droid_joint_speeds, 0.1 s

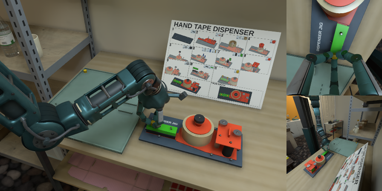R joints 65 12 97 17 -72 155, 289 -373 59, 1 0 -100, -77 64 -1, 10, tips 0 -13 151, 12 7 152, -12 7 151. Torso joints 730. Base. Camera -248 -299 614, 77 -6 -63, -9 -100 -1

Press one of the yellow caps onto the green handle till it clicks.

[0.00, -0.01, -0.05, 0.01, 0.06, -0.02, 0.94, 0.000, 0.090, -0.060, -0.100, -0.050, -0.100, 0.100, -0.050, -0.100, 0.000, 0.000, 0.000, 0.00]
